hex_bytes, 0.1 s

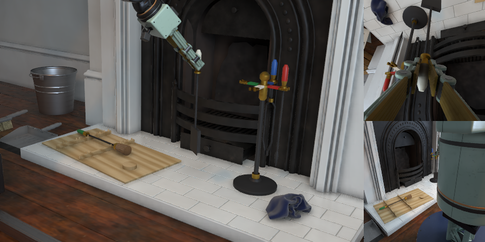R 55 261 1528, 62 71 32, -46 0 89, 20. Base. Camera 794, 1 30 95, 100 -3 0

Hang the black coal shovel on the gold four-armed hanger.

7A3736844782804786F0A800800800
